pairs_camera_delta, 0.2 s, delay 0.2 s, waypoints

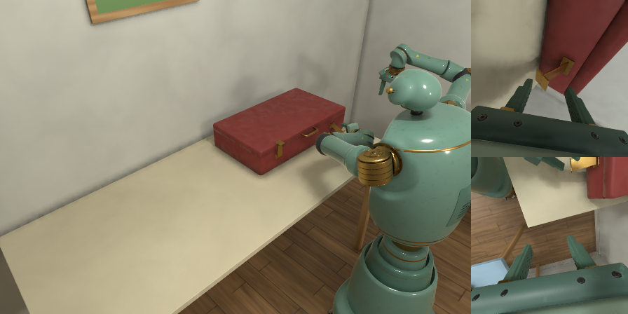R 737 -299 1728, -2 77 63, -65 -49 58, 61. L 557 -132 1818, -15 -24 96, -29 -92 -27, 58. Base. Camera 1037, -4 -82 -57

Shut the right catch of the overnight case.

R: position x=+1 y=+0 z=+0 rotation rx=+0.2 ry=-0.2 rz=+0.4 | L: position x=-4 y=+0 z=+10 rotation rx=-0.1 ry=-0.4 rz=-0.3 | base forward=+0 left=+0 turn_left=+0.0
